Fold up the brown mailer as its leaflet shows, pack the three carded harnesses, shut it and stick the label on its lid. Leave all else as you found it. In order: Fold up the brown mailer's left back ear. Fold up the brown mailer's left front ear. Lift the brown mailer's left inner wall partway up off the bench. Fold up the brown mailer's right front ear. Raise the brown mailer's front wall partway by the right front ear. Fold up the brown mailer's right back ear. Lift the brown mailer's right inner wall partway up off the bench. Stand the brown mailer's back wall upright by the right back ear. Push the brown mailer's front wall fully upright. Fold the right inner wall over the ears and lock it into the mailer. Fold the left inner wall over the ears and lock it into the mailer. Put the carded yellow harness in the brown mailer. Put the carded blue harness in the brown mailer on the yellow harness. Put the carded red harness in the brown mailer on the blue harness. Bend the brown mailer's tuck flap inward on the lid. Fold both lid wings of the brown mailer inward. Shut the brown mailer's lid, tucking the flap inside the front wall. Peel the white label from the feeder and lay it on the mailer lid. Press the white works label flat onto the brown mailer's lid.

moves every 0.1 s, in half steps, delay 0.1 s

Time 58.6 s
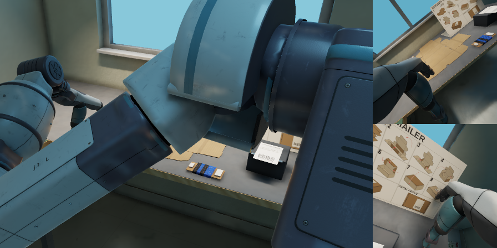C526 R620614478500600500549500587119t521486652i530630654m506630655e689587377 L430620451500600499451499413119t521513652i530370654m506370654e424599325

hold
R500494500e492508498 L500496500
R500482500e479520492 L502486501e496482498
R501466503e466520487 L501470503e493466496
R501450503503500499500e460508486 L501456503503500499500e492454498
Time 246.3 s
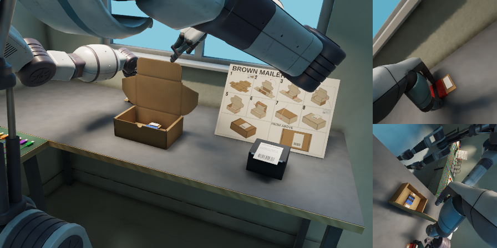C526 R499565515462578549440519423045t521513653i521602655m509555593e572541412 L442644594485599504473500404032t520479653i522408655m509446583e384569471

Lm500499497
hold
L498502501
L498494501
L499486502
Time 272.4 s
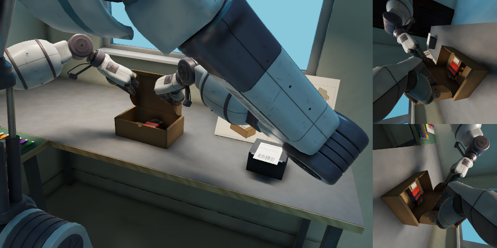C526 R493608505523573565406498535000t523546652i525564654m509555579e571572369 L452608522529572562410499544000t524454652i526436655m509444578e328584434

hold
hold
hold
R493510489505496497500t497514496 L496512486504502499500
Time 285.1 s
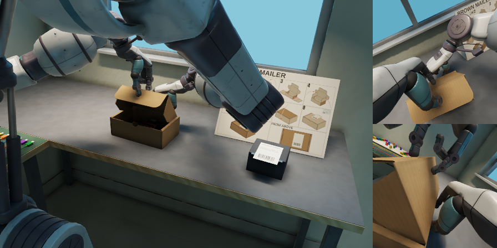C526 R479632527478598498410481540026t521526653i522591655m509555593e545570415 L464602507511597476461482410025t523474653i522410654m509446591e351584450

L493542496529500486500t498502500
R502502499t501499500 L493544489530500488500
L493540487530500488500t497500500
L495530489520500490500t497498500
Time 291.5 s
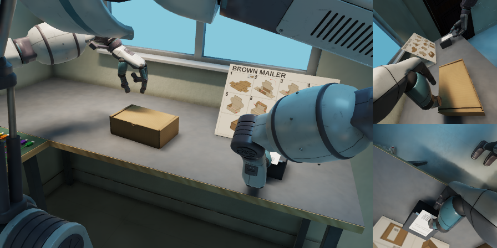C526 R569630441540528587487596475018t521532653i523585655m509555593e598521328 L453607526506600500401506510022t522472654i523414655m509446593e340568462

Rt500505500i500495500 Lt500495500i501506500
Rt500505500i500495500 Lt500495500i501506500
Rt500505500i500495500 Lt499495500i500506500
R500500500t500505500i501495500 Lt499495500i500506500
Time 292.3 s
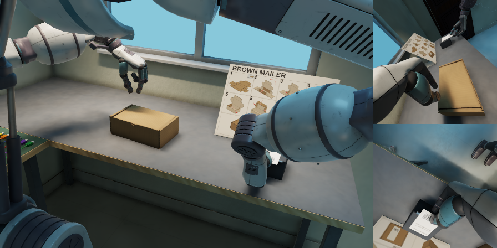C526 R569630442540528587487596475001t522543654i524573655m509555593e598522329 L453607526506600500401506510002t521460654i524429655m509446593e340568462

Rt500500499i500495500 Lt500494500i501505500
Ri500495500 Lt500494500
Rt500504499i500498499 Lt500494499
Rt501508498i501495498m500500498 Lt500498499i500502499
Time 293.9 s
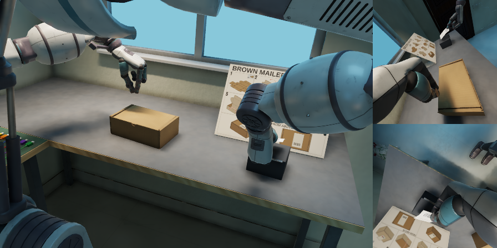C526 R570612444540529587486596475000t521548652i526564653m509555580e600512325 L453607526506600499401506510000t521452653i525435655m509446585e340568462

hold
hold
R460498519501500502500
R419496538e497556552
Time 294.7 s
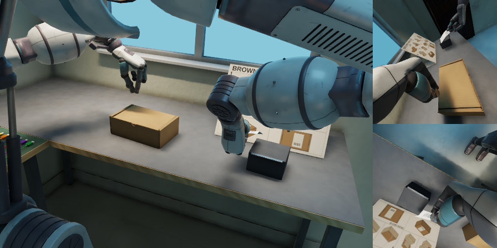C526 R550610454539529587485596475000t521548652i526564653m509555579e598525337 L453607526506600499401506510000t521452653i525435655m509446585e340568462

R395494551501500504500
R395492551501502504500 Lt500498499
R396494552501502504500
R394494553501500504500e453572597
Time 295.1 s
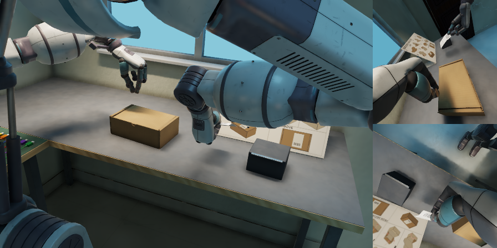C526 R529609464539530587482595476000t521548652i526564653m509555579e593542353 L453607526506600500401506510000t521452653i526435655m509446585e340568462

R394494553501500504500
R395492551501500504500
R395492551501500504500
R395492551501500504500t502511496m500501499
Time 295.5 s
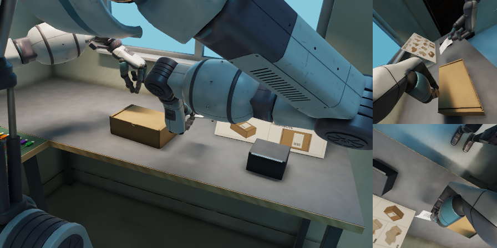C526 R508608474538530587479595476000t521548652i526564653m509555579e582556373 L453607526506600500401506510000t521452653i526435655m509446585e340568462

R394496551501500504500
R394494551501500504500
R395494551
R398494552501500504500
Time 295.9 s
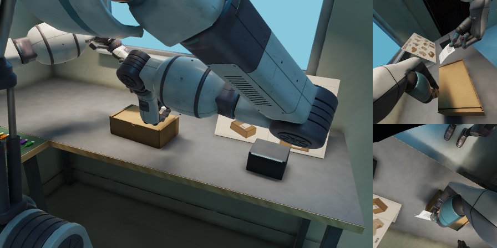C526 R486607485538531587477595477000t521548652i526564653m509556579e567567391 L453607526506600500401506510000t521452653i526435655m509446585e340568462

R400498551499500504500
R410504549497500505500 L505502497
R440524541491498506500 L527514486
R476544527487498507500 L553528475500502500500i500503499
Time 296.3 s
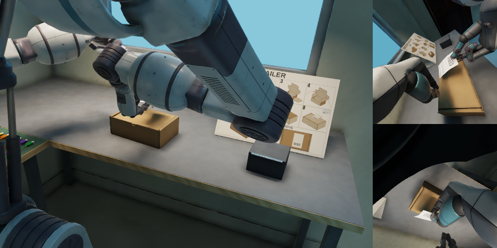C526 R467607495537533587475594476000t521548652i526564653m509556579e550573406 L454607525506600500401506510000t521452653i526435655m509446585e340568462

R499548511487498507500 L570536467
R501542498489498507500 L576534465
R498536492491498506500 L572534466500502500500
R495534491493498504500 L564534468
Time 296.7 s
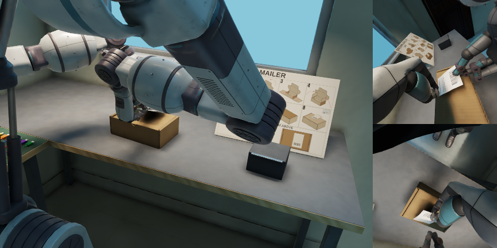C526 R466616497535541584471590468000t521548652i526564653m509556579e547575408 L467614519506600499401506512000t521452653i525435655m509446585e347572462

R497522495 L540522481
R499510498498498501500 L516510492
hold
Rt503511497
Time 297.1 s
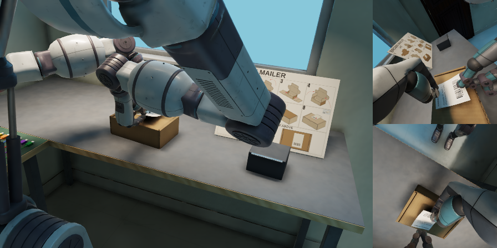C526 R465620496533544584470589466000t521548652i526564653m509556579e546576406 L474618516506600499401506512000t521452653i525435655m509446585e354575461

hold
hold
Rt502508497i501493497 L500514500
Rt500503499i500498499 L498530499
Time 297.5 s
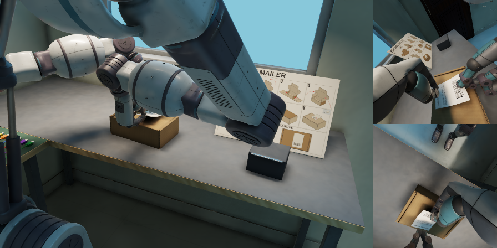C526 R465620496533544584470589466000t522549653i526564653m509556579e547576406 L474618516506600499401506512000t521452653i525435655m509446585e354575461

Rt500499500i500501500 L497538497
L498530499
R500496500t500499500i500501500 L500524500
R500496500t500499500i500501500 L500522500
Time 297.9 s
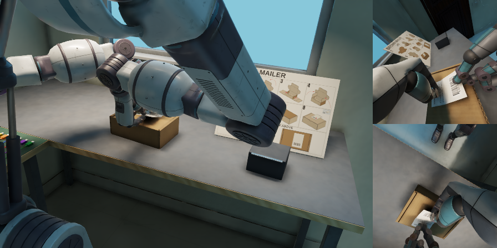C526 R465620496533544584470589466000t521547653i526565653m509556579e547576406 L474624515506600499401506512000t521452652i525435655m509446585e354577459

R501496502t501497500i500503500 L500520500t501495499i501505499
R501496502t500493500i499508500m500499504 Lt501490497i502511497m500500499
R503494503t500492500i498511500m500498508 Lt501487496i502515495m500499497
R503492505i498512500m500499509 Lt501487496m500500496
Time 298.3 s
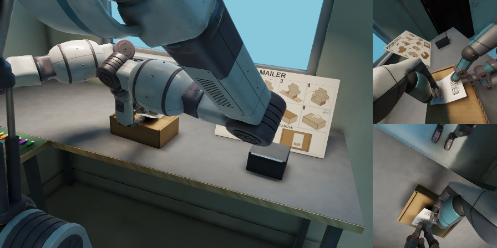C526 R465619496533544584470589465000t522543653i525572654m509555581e547576406 L474624515506600499401506512000t522451652i526436655m509446585e354577459

Ri498509501m500500504 Lm500500496
Ri498506501m500500503 Lm500499497
Rm500500503 Lm500499498
Rt500499501 Lm500499498
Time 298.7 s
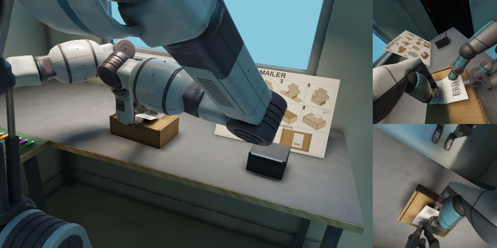C526 R466618496533544584470589465009t521539653i523582655m509554588e547575407 L474624515505600499401505512000t521450652i525436655m509445580e354577459

R501498504i499500500m500500503
Ri499498500m500500503
Ri500497500 Lt502488496i503512495
R502498506i500497500
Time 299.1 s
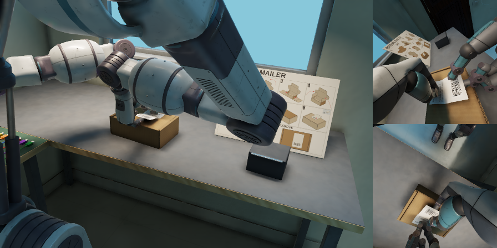C526 R466618496533544584470589465010t521538654i523582655m509554592e547575407 L474624515505600499401505512000t521450652i525436655m509444578e354577459

Ri500497500 Lt501489496
Ri500497500
Lt501489496
hold
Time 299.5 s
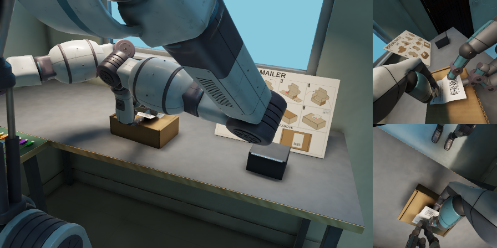C526 R466618496533544584470589466009t521538654i523579655m509554593e547575407 L474624516505600499401505512000t522450652i527436655m509444578e354577459

R503500503 Lt501488496i501513495
R498498492
R488496472
R478492448 Li500514495
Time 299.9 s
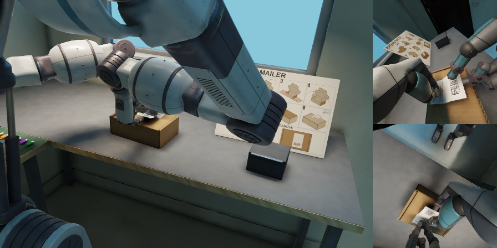C526 R465618496533544584470589466009t521537654i523579655m509554593e547575407 L474624516505600499401506512000t522450652i528436655m509444578e354577459

R473488429
R501482427 L501508498
R550480437 L501486496
R594480448 L495476483
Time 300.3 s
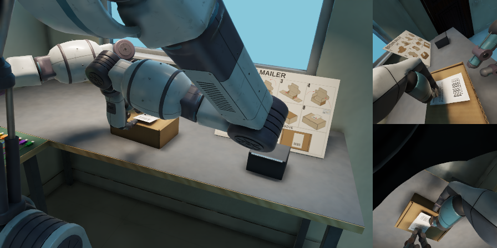C526 R463615482533544584470589466008t521537654i523578655m509554593e548578403 L473624515505600499401506512000t520450652i525436655m509444578e354577459

R609480452 L485476460
R611478452 L478498450500502500500t502487496
R607476451 L481518461
R606472453 L490528484
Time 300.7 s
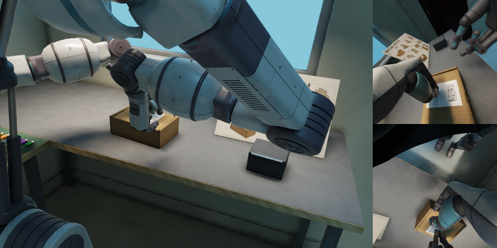C526 R484610472533544584470589466008t521538654i523578655m509554593e566570389 L471621508506600500401506513000t521450652i525436655m509444578e349577457

R606472455 L498534494
R586478465 L502526499
R547488481 L500518500
R511500495 L499506498t501491497i502510496m500499499
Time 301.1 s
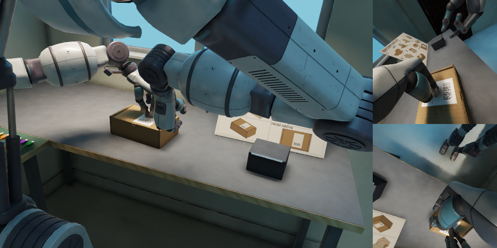C526 R503605464533544584470589466008t521537654i523578655m509554593e582556372 L470624507506600500401506513000t521450652i525436655m509444578e348579455

L499486498t502488496i503512495m500500499
L494474485t502492497i502509497m500500498
L483474461t501500499i501502499m500500498
L478496448t500501500i499501500m500500502
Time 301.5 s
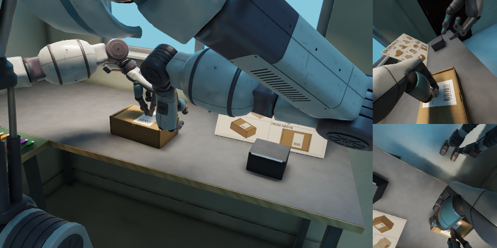C526 R503605464533544584470589466008t521537654i523578655m509554593e583555371 L469621506506600499401506513000t521450652i526435655m509444577e347578455

L481518461i500501500m500501505
L492528486m500501506
L497532497m500501505
L500526500t501494498i501506498m500501504
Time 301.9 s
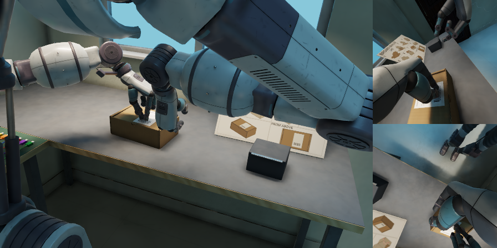C526 R503605463533544584470589466008t521537654i523578655m509554593e583555371 L466624499506600500401506513000t521452652i526435655m509445582e341579451

L498516501t501498499i500502499m499500500
Lt500494498i500506498m499500500
Lt501490497i502511496m500500498
Lt502488496i502513495m501500497
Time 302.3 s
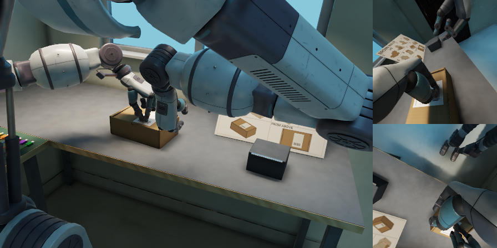C526 R503605463533544584470589466008t521537654i523578655m509554593e583555371 L466625499506600500401506513000t520451652i526436655m508445583e341579451

L502514499
Lm500499497
Lt502488497
hold
Li500512495
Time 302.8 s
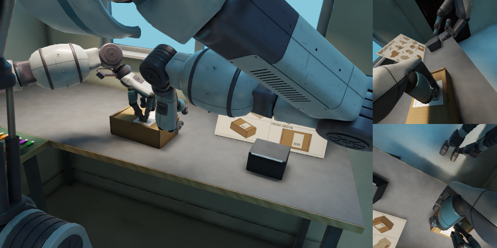C526 R503605463533544584470589466008t521537654i523578655m509554593e583555371 L466625499505600499401505513000t521450652i527437655m509444579e341579451

R502502501 Lt502488496m500500499
Lt503487496i501513495
Lt503487496
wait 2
Rt500498500i500503500 L502492499t502491497i501510496m500500501
Rt500494500i499506500 L502468499t501505500i499495500m500501506
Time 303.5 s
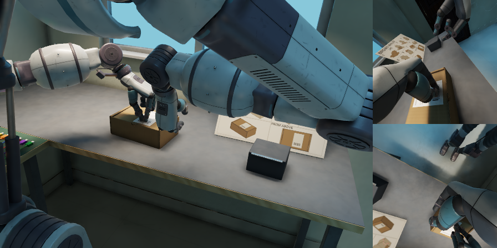C526 R503605463533544584470589466008t521537654i523578655m509554593e583555371 L466625499505600499401505513000t520450652i526436655m509444578e341579451

Rt500491500i499509500 L499446504t501521501i497479501m500502510
Rt500490500i499510500 L492438508t501525501i496473501m500500508
L472450520i497478500m500499508
L455458533m500500506
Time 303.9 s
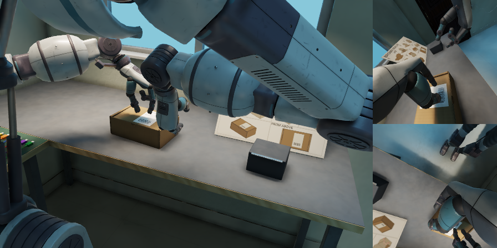C526 R503605464533544584470589466023t521528654i522588655m509554593e583555371 L465615500506600500401506513020t521470653i523414656m509446588e340577453

L440470547
L433476553
L428478556
L428478556i499501500
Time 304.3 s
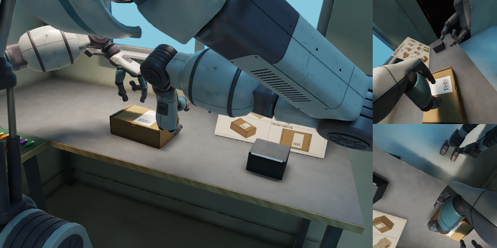C526 R503605464533544584470589466026t521526654i522591655m509554593e583555371 L453608509506600499401506513028t521475653i522408655m509446593e334572455

L428478556
L428478554i500501500
L426478557
L428478556
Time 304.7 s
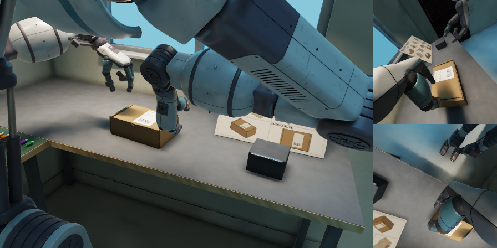C526 R503605464533544584470589466026t521526654i522591655m509554593e583555371 L439603520506600499401506513028t521475653i522409655m509446593e327566456

L428478556
L433480551
L457488534
L483496513
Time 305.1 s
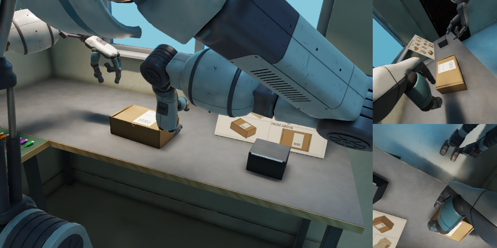C526 R503605464533544584470589466026t521526654i522591655m509554593e583555371 L425599531506600499401506513028t521475653i522409655m509446593e322561457

hold
hold
hold
hold
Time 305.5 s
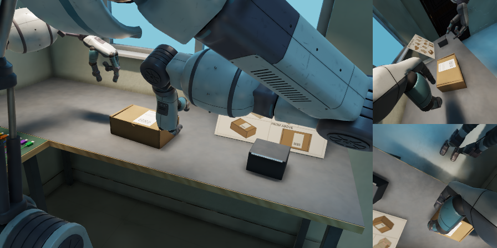C526 R503605464533544584470589466026t521526654i522591655m509554593e583555371 L424599532506600499401506513028t521475653i522409655m509446593e322560458

R498500499
L500502500
R497502497
R499502498
hold
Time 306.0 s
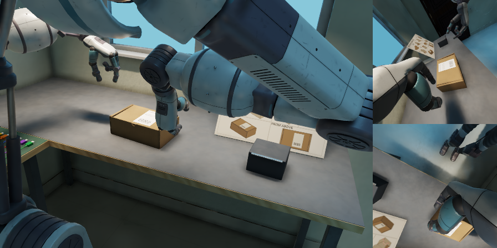C526 R503605463533544584470589466026t521526654i522591655m509554593e583556371 L424599532506600499401506513028t521475653i522409655m509446593e322560458

hold
hold
hold
hold
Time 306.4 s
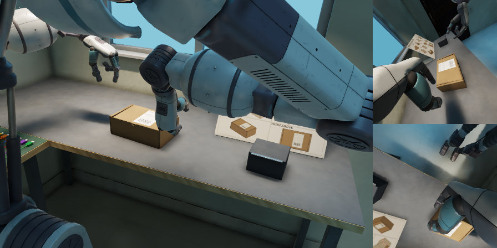C526 R503605463533544584470589466026t521526654i522591655m509554593e583556371 L424599532506600499401506513028t521475653i522409655m509446593e322560458

hold
hold
hold
hold
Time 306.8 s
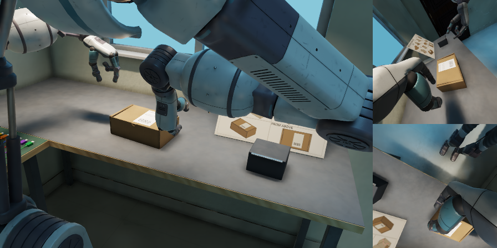C526 R503605463533544584470589466026t521526654i522591655m509554593e583556371 L424599532506600499401506513028t521475653i522409655m509446593e322560458

done
